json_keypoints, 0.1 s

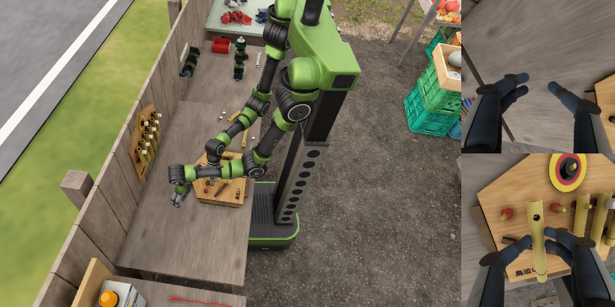R 374 143 880, -2 -18 -98, -15 -97 18, 16, tips 0 -17 144, 12 16 146, -12 16 146. L 536 302 911, 20 28 -94, -53 -77 -34, 30, tips 0 24 145, 12 -23 147, -12 -23 147. Base. Camera 346 1009 2225, -4 -61 -79, -100 1 4
{"right": {"points": [376.6, 164.3, 997.7, 376.5, 160.5, 876.4, 371.1, 125.5, 882.8], "thumb": [0.0, -16.6, 144.1], "index": [11.5, 16.4, 145.8], "middle": [-11.5, 16.4, 145.9]}, "left": {"points": [512.5, 268.3, 1023.9, 522.8, 282.7, 902.6, 549.3, 321.4, 919.7], "thumb": [0.0, 24.3, 145.5], "index": [11.5, -22.7, 146.8], "middle": [-11.5, -22.9, 146.6]}, "base": [0.0, 0.0, 0.000]}

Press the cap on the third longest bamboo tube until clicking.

{"right": {"points": [376.3, 163.3, 994.0, 375.0, 152.2, 874.1, 371.8, 131.8, 877.8], "thumb": [0.0, -6.6, 141.1], "index": [11.5, 6.5, 142.8], "middle": [-11.5, 5.6, 142.0]}, "left": {"points": [512.4, 268.4, 1023.9, 522.6, 282.5, 902.6, 549.3, 321.5, 919.8], "thumb": [0.0, 24.9, 145.5], "index": [11.5, -23.3, 147.0], "middle": [-11.5, -23.0, 146.6]}, "base": [0.1, 0.0, 0.000]}
